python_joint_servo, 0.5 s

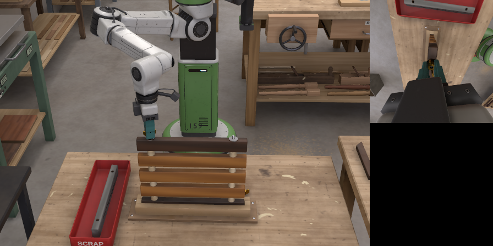R joints 61 104 -94 111 102 -82 122, 831 -126 1073, 0 0 -100, -96 -28 0, 17. Torso joints 451. Base. Camera 2206 86 1967, -85 -6 -53, -6 100 -2
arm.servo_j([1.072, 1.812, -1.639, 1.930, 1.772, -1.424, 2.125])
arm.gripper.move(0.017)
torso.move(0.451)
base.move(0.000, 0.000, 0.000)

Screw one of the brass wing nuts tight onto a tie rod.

arm.servo_j([1.064, 1.865, -1.689, 1.926, 1.808, -1.363, 2.905])
arm.gripper.move(0.000)
